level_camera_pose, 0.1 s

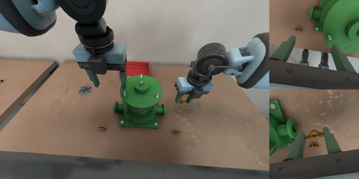R 215 367 244, 0 100 0, 100 0 1, 39. L -78 229 215, 0 100 0, 100 0 -9, 78. Base. Camera 483, 0 77 64, 100 0 0
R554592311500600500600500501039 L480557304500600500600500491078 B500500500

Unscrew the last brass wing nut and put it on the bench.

R557604308500600500600500493024 L491554309500600500600500492078
